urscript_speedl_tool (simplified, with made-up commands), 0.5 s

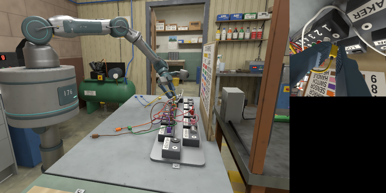R 183 284 1067, 31 74 -60, 90 -3 43, 15. Base. Camera 1237, 0 25 97, 100 2 0

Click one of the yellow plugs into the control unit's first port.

speedl(in_tool([0.025, -0.005, 0.033, -0.01, 0.00, 0.00]), a=5)
rq_move(255)
set_base([0.000, 0.000, 0.000])
